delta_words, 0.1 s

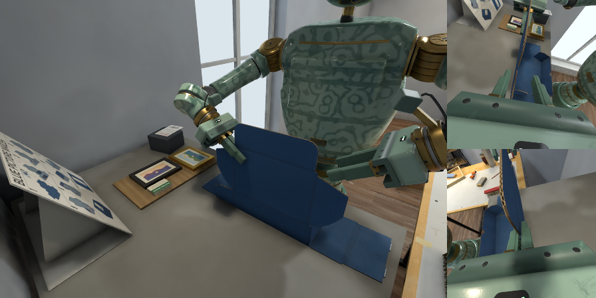R 32 283 475, 62 58 -53, -65 0 -76, 3. L 205 237 342, -61 58 54, 65 -1 76, 44. Base. Camera 474, -3 48 88, 100 5 0

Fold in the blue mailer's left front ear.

R right 1 down 2 tipaway 0 close 3 L left 6 down 3 near 5 ccw 1 B500500500
